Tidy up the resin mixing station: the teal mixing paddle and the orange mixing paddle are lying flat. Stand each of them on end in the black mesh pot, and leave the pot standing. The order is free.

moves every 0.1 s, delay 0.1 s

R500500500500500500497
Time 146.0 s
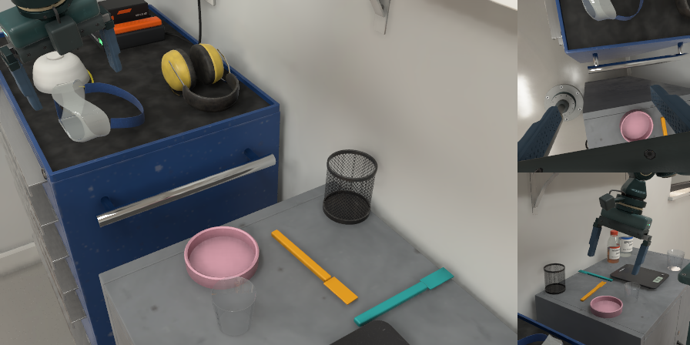C536 R438588420503597526579482559110

R504502498501502500500
R510504495502505500489
R521508491503511501500
R534512486505517502479
R546515481508523502500
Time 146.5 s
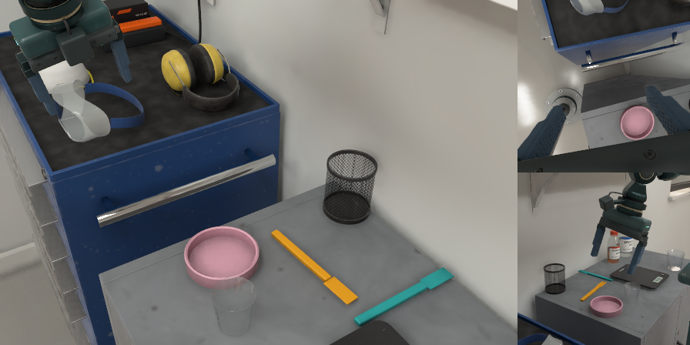C536 R446591416506595530587481545089

R554517477510527502489
R558519475510529502500
R560519473510530501490
R560518473511530501500
R560517473511530501489
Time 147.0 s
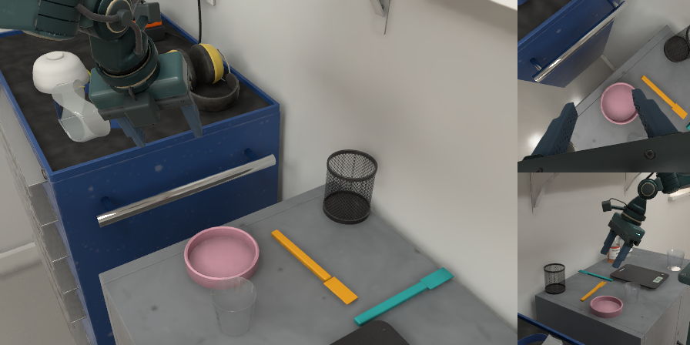C536 R477601403521589541598481491068

R561519473511530500500
R560520474511528499490
R560521473512528499500
R559523473512528499491
R559525474512526499500
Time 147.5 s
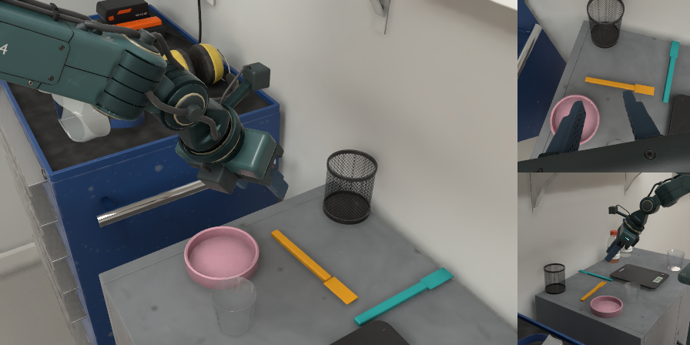C536 R509612388543580542579489440038

R556527475511524499495
R551527476509520498500
R546527479507515498500
R539525482505510499500
R532522486503506499500
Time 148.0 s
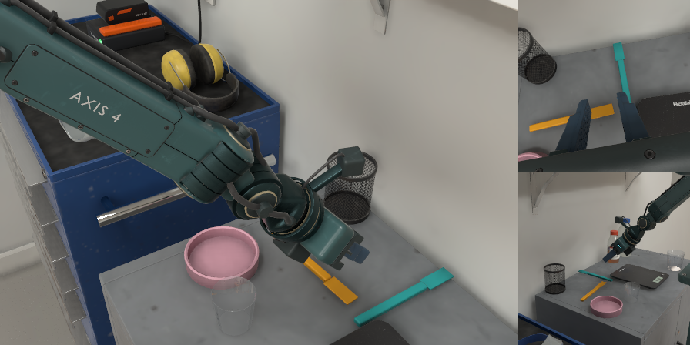C536 R535626376557573538555500417033

R523517490501503499500
R515511493500502499500
R508506496
hold
hold
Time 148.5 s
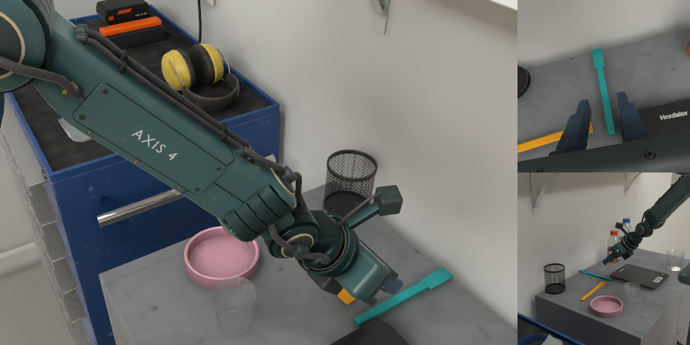C536 R542631373560572536552500415033

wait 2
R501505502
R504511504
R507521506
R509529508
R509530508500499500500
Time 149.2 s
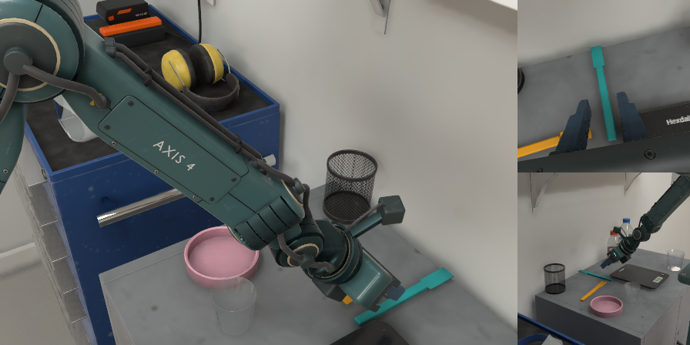C536 R545639375560572536552500415033

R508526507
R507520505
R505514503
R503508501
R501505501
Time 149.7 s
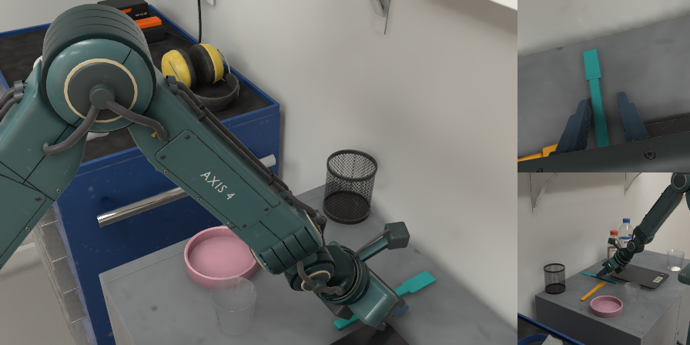C536 R548649377559572537553500415033

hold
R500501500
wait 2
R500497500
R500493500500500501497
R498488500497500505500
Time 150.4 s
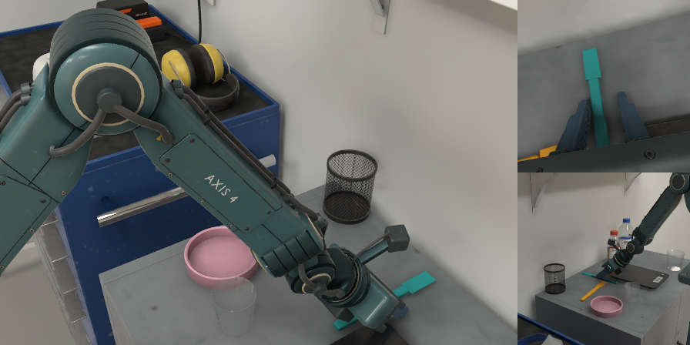C536 R548648378559572537553500415033

R496486499494500509500
R494487498491500514500
R492490498488500519500
R491491497487500522492
R489493496486500523500
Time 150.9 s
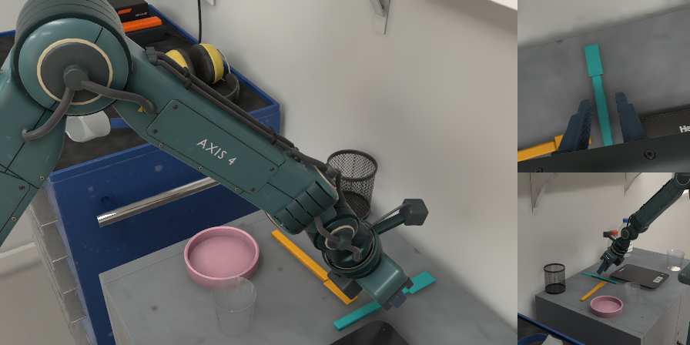C536 R545642377540588525553500415022

R488495496486500523500
R490496497488500518500
R492497498491500513500
R495498499495500508500
R498500499
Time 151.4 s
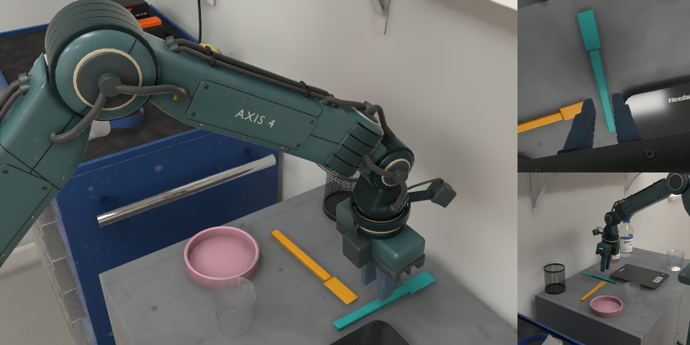C536 R540640375508600505553500415022

hold
hold
R500506500
R500512500
R500518501
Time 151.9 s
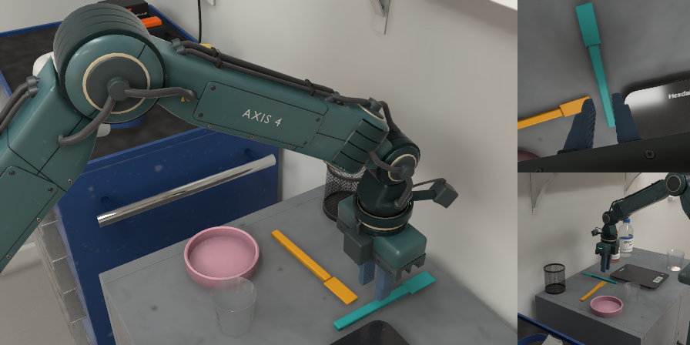C536 R540642375508600505553500415022

R501520501
R502518501
R503514501
R502509501
R501505501
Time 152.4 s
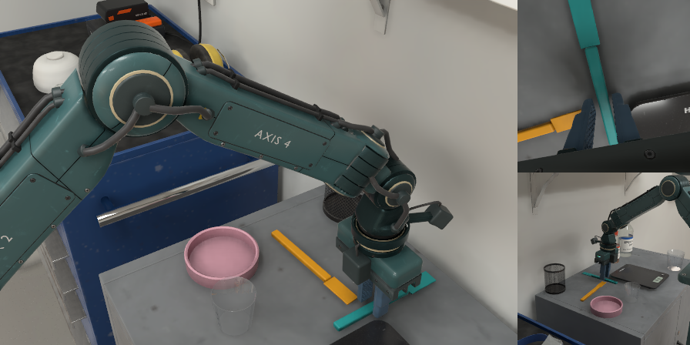C536 R541651376508600505553500415022

R501502501
hold
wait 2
R500500500500500500478
hold
hold
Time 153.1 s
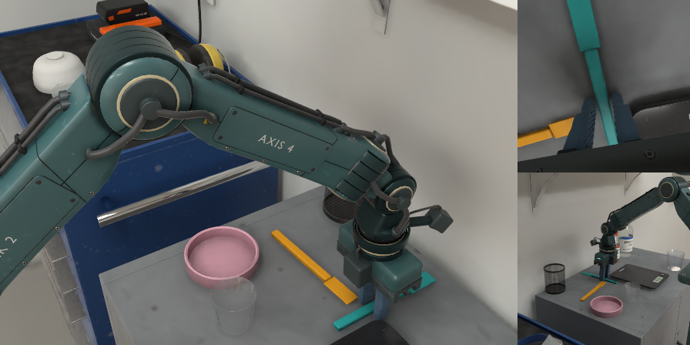C536 R541651376508600505553500415020

hold
hold
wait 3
R499497500
R498493500501499499500
R497489501501495497500
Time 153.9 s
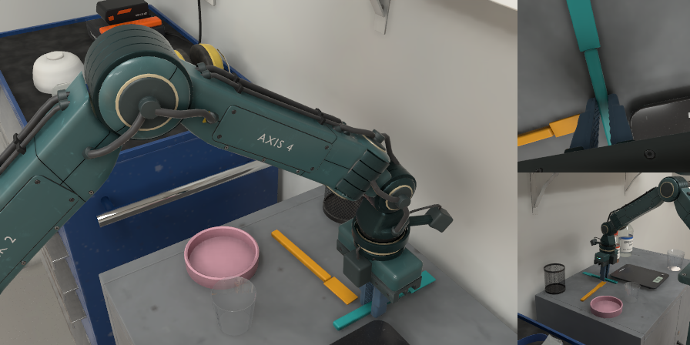C536 R541649376509599506554500416013

R495488503502489494500
R493486508502479488500
R491485513502470483500
R490484518499464478500
R489483521497461474500
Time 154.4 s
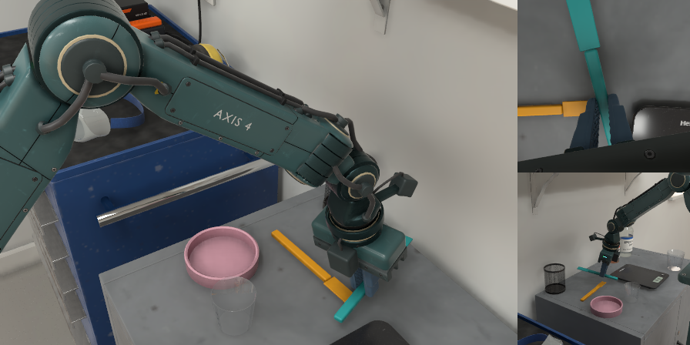C536 R537642381528595515582484445013

R489479523493461471500
R491474523490463469500
R493468524486466469500
R493463526483467467500
R495461527480471467500
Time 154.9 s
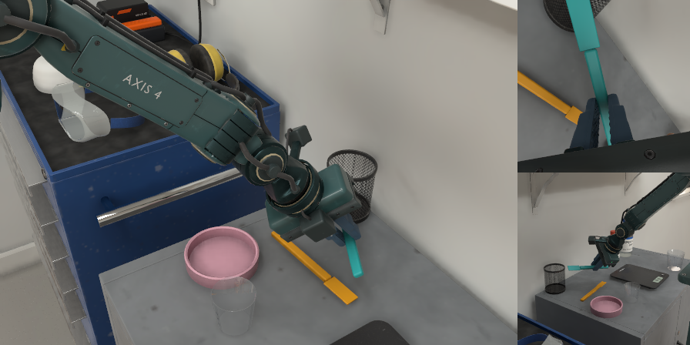C536 R532627394562573528573433512013

R496459528477473466500
R498459529474477466500
R498460530472480465500
R500464531470484465500
R501468531468487465500
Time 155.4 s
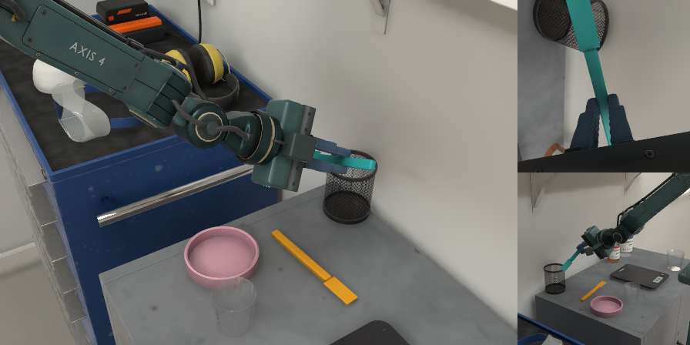C536 R531606410586539531508428569013

R501473532466490466500
R501479532466494466500
R502485529468497469500
R502491525473500474500
R501496517481501482500
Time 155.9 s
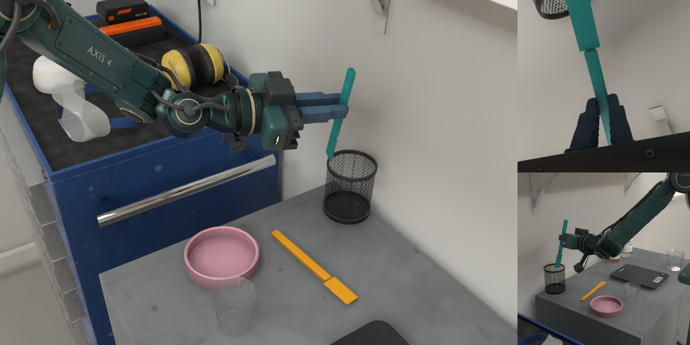C536 R532596427596501528472490596013

R500499512487501488500
R501499505
hold
R500500500500500500500
hold
R501501500
R504505500500500501500
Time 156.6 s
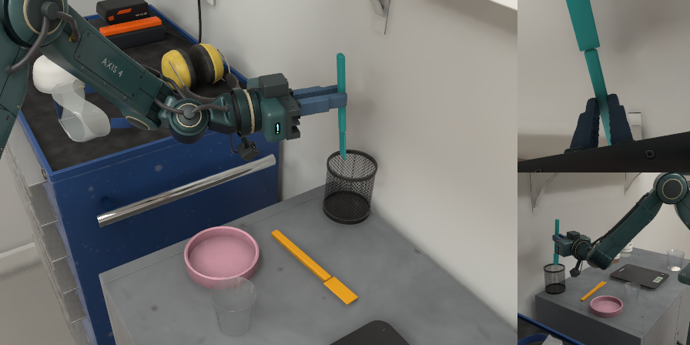C536 R532595429596496527473500596013

R507511501499500503500
R513520503498500506500
R518528505498500508500
R520533506498500508500
R519535505498500508500
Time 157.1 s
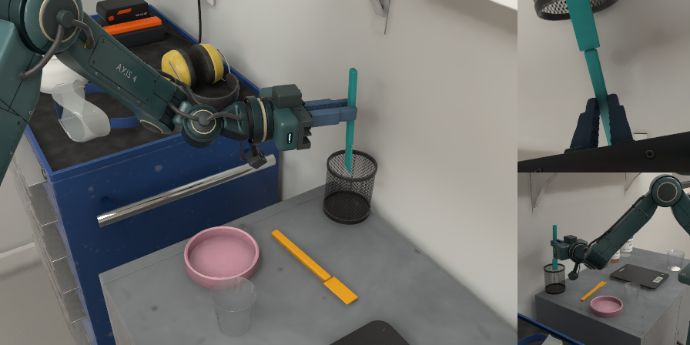C536 R539607431596507527473500596013

R517532505498500506500
R514529504499500504500
R510524503499500503500
R506517502
R504510501
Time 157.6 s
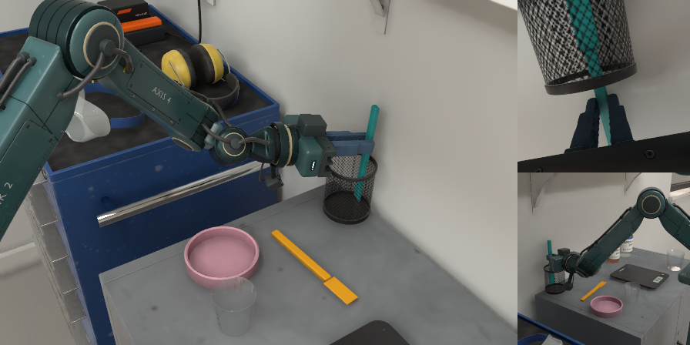C536 R546620432595515527473500596013

R502506500
hold
R500501500
hold
hold
R500500500500500500519
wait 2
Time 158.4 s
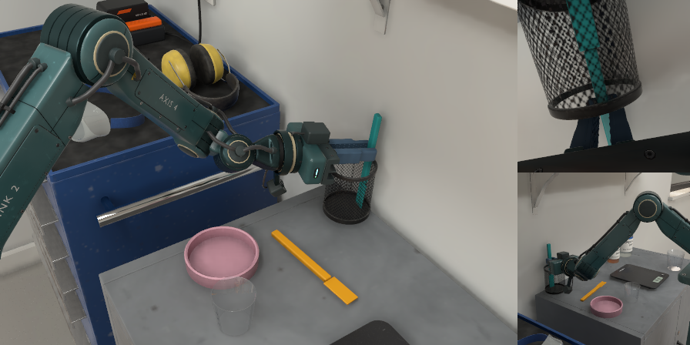C536 R546623432595515527473500596013

hold
hold
hold
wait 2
R496499499
R491497497
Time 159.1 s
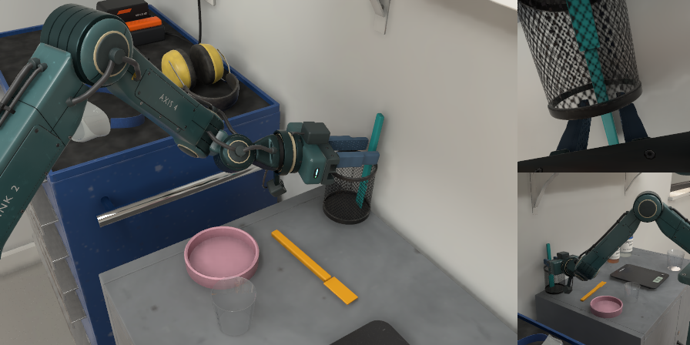C536 R546622432595515527473500596032

R484494495497500500500
R478491492493501500500
R474491489483503500500
R474492486473505499500
R476495484462507501500
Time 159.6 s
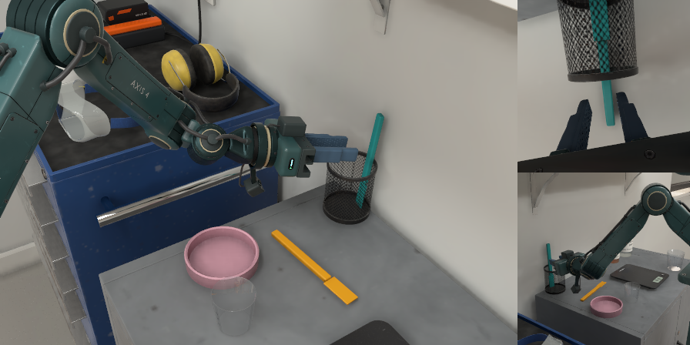C536 R533618427596521516478529593032

R479497483455507503500
R482499485453505507500
R484502486454504510500
R486505487456503512500
R488507488457501515500
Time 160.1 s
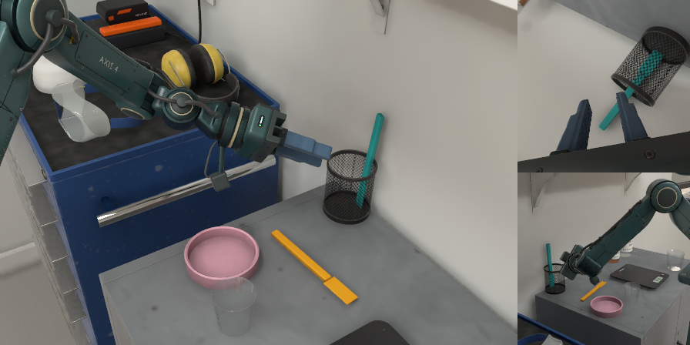C536 R525619419593535487475583549032

R489508490459499518500
R490509491463498520500
R491511491465497521500
R492511492467495523500
R492512492469494525500
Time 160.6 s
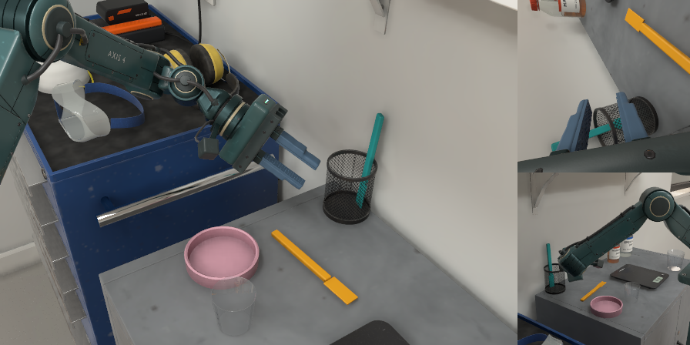C536 R519624414576552460438577482032

R493513493471493526500
R492516493473491527500
R491516493476490529500
R490517492478490529500
R489519492482490527500
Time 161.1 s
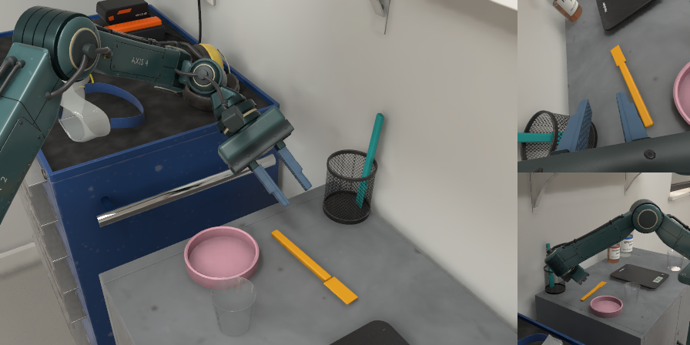C536 R514633410554563444419522446032

R490519493487491523500
R493514495492494515500
R495509497496497507500
R497504498
R499501499500500501500
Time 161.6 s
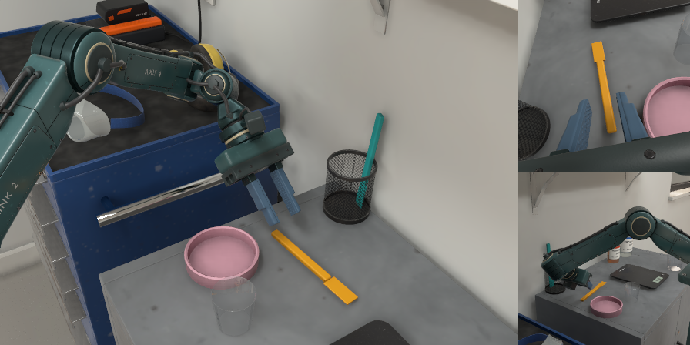C536 R511638408546567441421500439032

hold
R501499500500500500500
hold
R501502500
R502507498
R503513495
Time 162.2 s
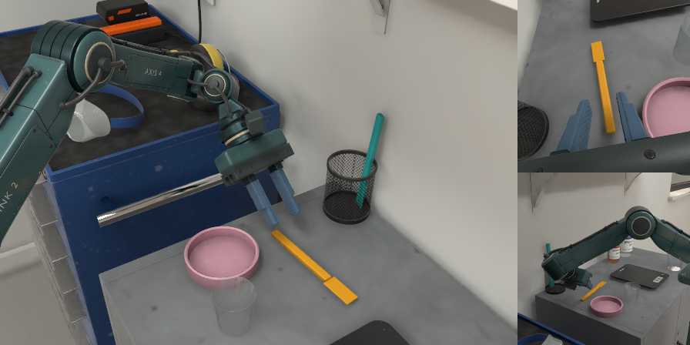C536 R511639408546567441421500439032

R505518494
R506520493
R505518494
R503513496
R502508498
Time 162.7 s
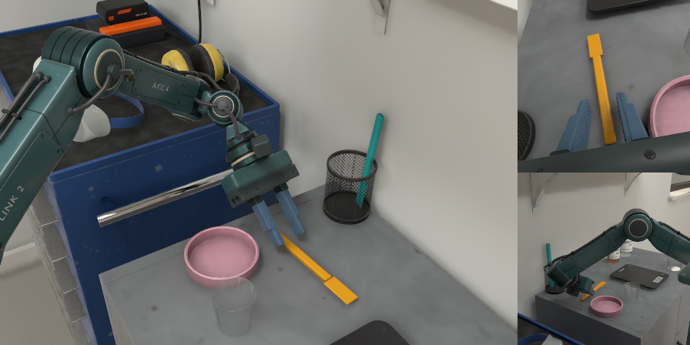C536 R514648405546567441421500439032

R501504499
R500502500
hold
hold
R500500500500500500468
hold
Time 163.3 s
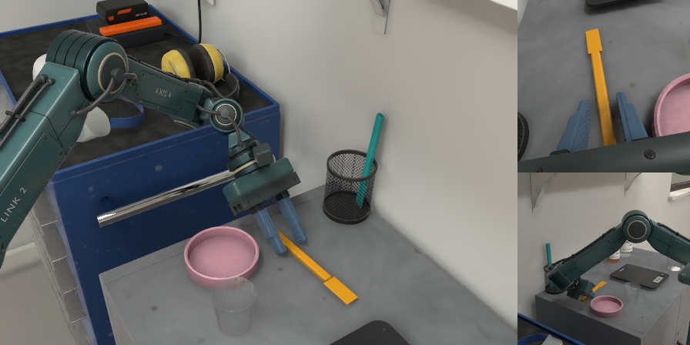C536 R514650404546567441421500439032

hold
hold
hold
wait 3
R500496501
R499492502501501499500
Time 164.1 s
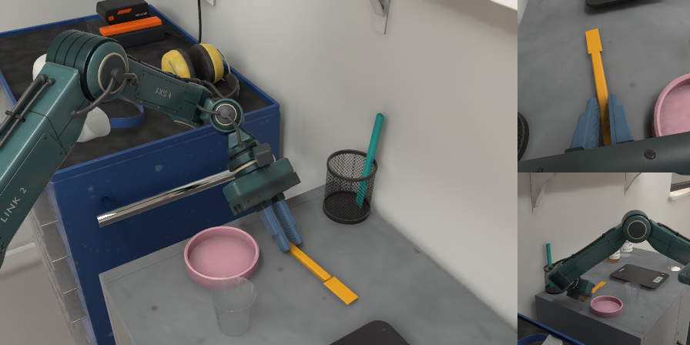C536 R514649404546567441421500439012

R500483504505503494500
R503474506510506488500
R506464509518510480500
R509456512526514474500
R510449514534516473500
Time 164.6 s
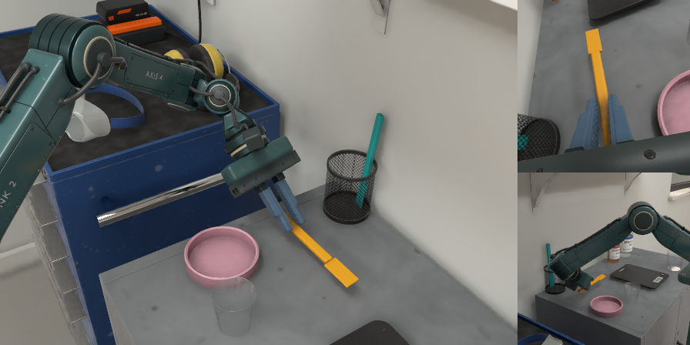C536 R516633408556567452418537456012

R512447514538517474500
R513445515543519476500
R513446516546520479500
R512451517547519484500
R512457517548518489500
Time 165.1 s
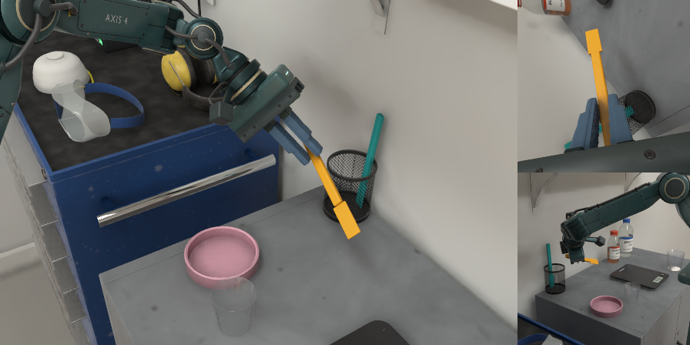C536 R522608416572567479437575522012

R512465516548518494500
R511473516547517498500
R510480516544516502500
R509486515541514505500
R507492512532511506500
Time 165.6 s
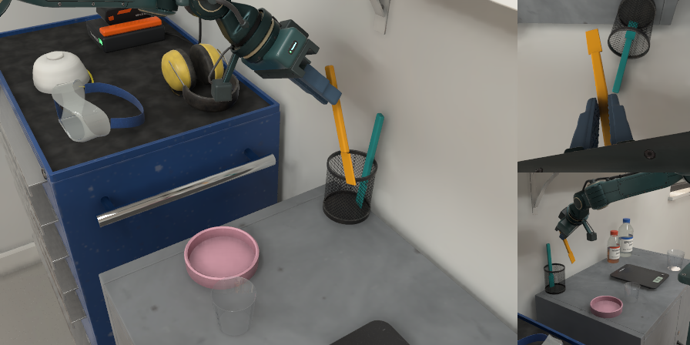C536 R529592425574566516462521590012

R504497507522508505500
R502500504512504503500
hold
hold
R500501500
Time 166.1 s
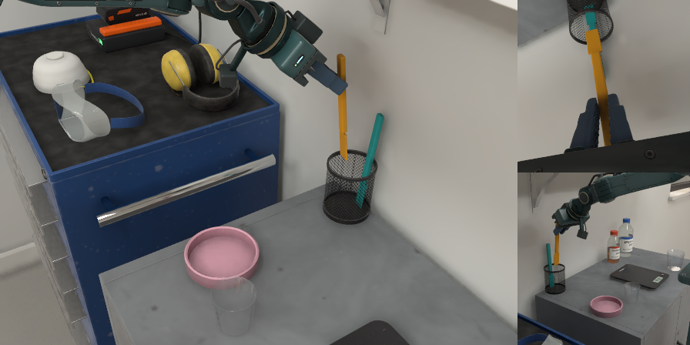C536 R530591428572565524468500595012

R501506500
R501515500500500501500
R502527501499501502500
R502538501499500503500
R501542500499500503500
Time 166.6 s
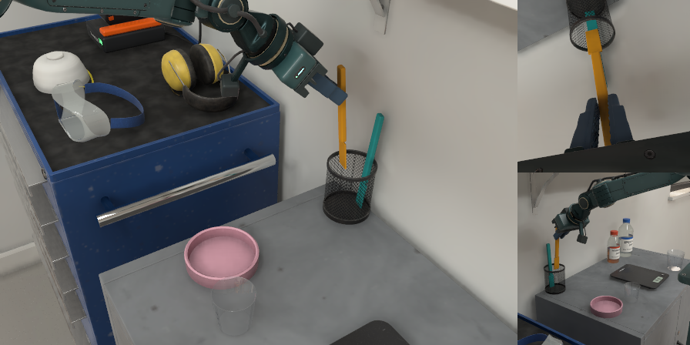C536 R530601428570567524468500595012

R499541500499500503500
R498532500499500502500
R499525499499500502500
R499515500
R499508500
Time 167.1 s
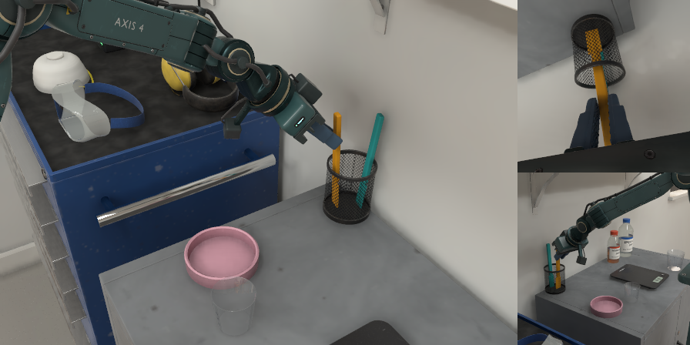C536 R530617428568570522468500595012

hold
R500501500
hold
hold
R500501500500500500519
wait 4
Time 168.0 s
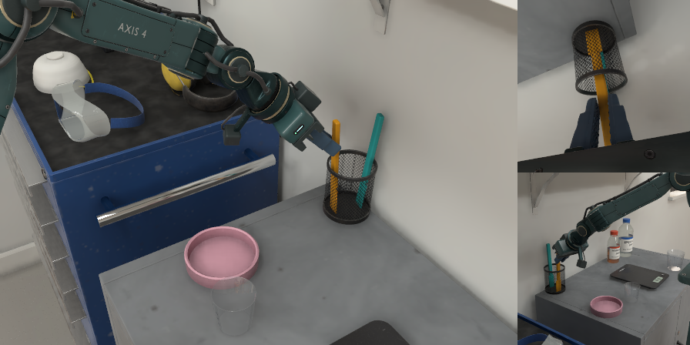C536 R530618428568570522468500595031

hold
R498498499
R495497498
R488495496500500500503
R481492493
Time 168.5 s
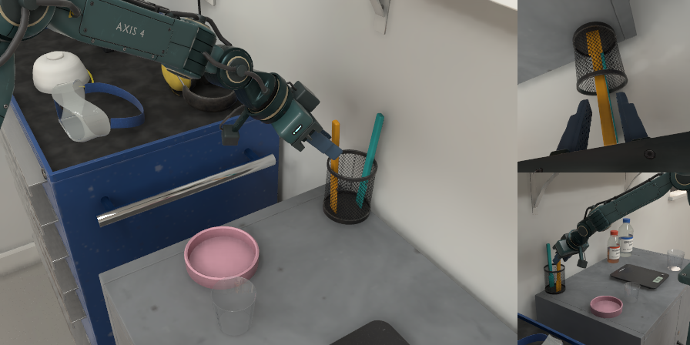C536 R528617427568570522468500595031

R473489488500500500519
R467486483
R464485481500500500528
R466486480
R473489483500500501507
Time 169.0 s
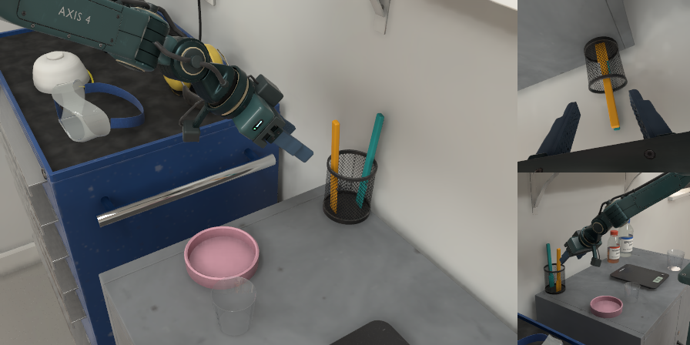C536 R511610418568570523468500595070

R482493489
R490496493
hold
hold
hold
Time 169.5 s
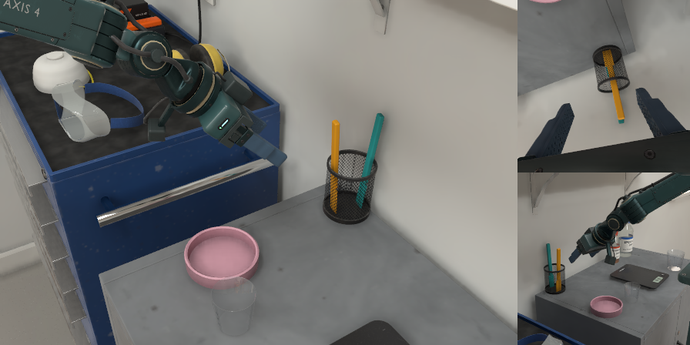C536 R505608415567570523468500595077

hold
hold
hold
hold
hold
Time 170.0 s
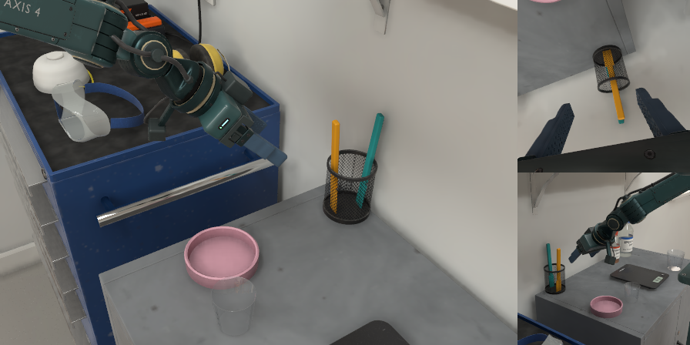C536 R505608415567570523468500595077

hold
hold
hold
hold
hold
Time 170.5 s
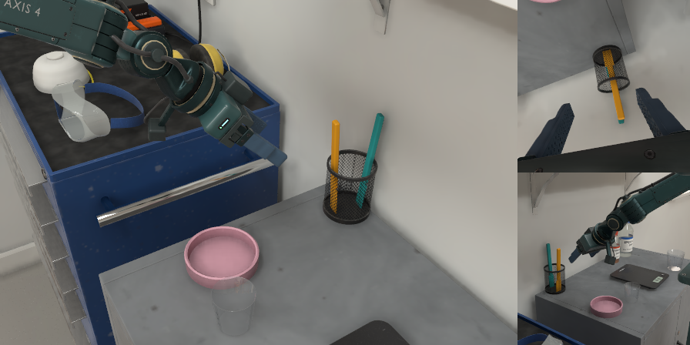C536 R505608415567570523468500595077

done
